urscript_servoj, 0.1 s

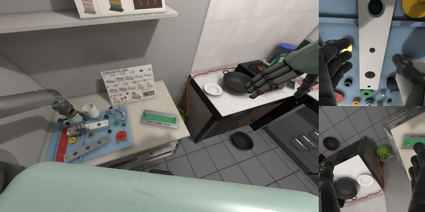R joints 170 46 -146 116 -83 46 47, 409 -341 1361, 0 0 -100, 0 100 0, 126, tips 0 -75 145, 23 74 147, 0 74 147, -23 74 147. L joints 85 73 -122 79 -54 5 -60, 426 584 903, 0 0 -100, 93 38 0, 68, tips 0 44 144, 23 -42 147, 0 -42 146, -23 -42 146. Torso joints 889. Base. Camera 128 9 1608, 60 6 -80, 10 -99 0
servoj([2.9638, 0.8080, -2.5537, 2.0292, -1.4559, 0.8023, 0.8119]) # right
rq_move(0) # right
set_thumb([0.000, -0.075, 0.145]) # right
set_index([0.023, 0.074, 0.147]) # right
set_middle([0.000, 0.074, 0.147]) # right
set_ring([-0.023, 0.074, 0.147]) # right
servoj([1.4919, 1.2825, -2.1349, 1.3825, -0.9338, 0.0884, -1.0456]) # left
rq_move(118) # left
set_thumb([0.000, 0.044, 0.144]) # left
set_index([0.023, -0.042, 0.147]) # left
set_middle([0.000, -0.042, 0.146]) # left
set_ring([-0.023, -0.042, 0.146]) # left
set_torso([0.889])
set_base([0.000, 0.000, 0.0000])

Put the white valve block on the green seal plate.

servoj([2.9629, 0.8073, -2.5536, 2.0284, -1.4555, 0.8024, 0.8118]) # right
servoj([1.4735, 1.2684, -2.1358, 1.3660, -0.9162, 0.0948, -1.0429]) # left
rq_move(117) # left
set_ring([-0.023, -0.042, 0.147]) # left
set_base([0.000, 0.000, -0.0002])
